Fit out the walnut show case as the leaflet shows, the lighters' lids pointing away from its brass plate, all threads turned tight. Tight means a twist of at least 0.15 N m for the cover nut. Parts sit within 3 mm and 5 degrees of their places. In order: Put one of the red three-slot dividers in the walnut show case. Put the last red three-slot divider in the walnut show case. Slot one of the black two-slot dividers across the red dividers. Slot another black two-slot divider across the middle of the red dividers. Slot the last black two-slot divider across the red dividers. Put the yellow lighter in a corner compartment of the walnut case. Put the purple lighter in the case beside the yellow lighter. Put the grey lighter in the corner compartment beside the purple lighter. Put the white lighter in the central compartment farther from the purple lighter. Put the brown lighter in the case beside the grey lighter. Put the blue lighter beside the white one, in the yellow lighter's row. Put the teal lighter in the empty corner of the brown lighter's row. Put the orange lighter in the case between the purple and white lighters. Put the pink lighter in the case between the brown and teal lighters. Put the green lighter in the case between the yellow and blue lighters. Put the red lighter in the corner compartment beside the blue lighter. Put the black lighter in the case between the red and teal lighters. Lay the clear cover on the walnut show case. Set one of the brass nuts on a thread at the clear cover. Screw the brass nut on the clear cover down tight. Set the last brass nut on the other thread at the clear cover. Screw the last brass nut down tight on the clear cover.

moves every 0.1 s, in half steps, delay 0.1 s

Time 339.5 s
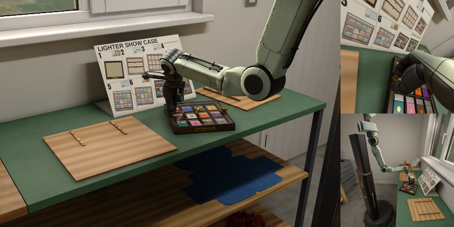C523 R502644592501600499491501600027t519533648i531579649m508579650r487548579e569585501

R502500500500444502500r500500501
R500500502500446502500
R500500502500448502500
R500500502500450502500
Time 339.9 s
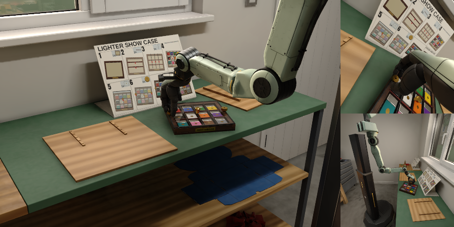C523 R502644592501600500455501590027t519533648i531579649m508579650r487548580e573585500

R500500500500452502500
R500500500498452502500
R502502500498448500500
R500502502498446500500
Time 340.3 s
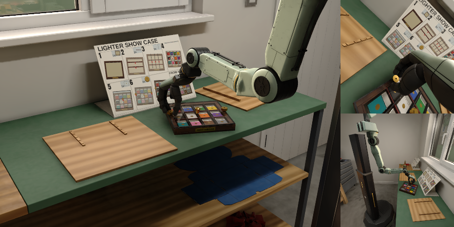C523 R503644592501600500425501567027t519533648i531579649m508579650r487548580e573585503

R500502502498444500500
R502500502498440500500
R500500502498450502500t501502500i500499500m500498500
R500500502498472502500t501505499m500497499r500500499
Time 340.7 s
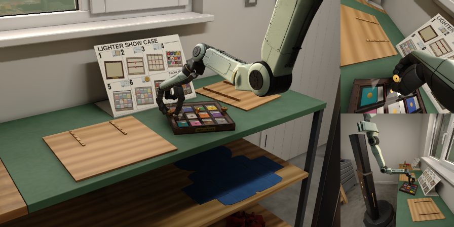C523 R503645592500600500403500526026t519533648i531578649m508579650r487548580e571583512

R502500500500490500500t501500500i500501500m500499500r499500500
Rt500502500i500500501m500499500r499500500
Rt501510498i499496499m500495499r500500498
Rt500500501i500498500m500500501r501500500
